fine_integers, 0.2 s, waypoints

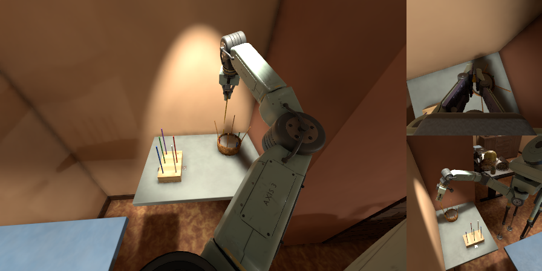R 786 -418 312, 37 -27 -89, -61 -79 -2, 3. Base. Head -24 38. Camera 235 -35 576, 72 -32 -62, -41 -91 0
78609,-41819,31220,27678,-9569,6794,348,0,0,0,-4218,6676

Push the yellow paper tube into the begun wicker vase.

78618,-41753,30742,27708,-9558,6768,21,-23,-8,-3,-4213,6675
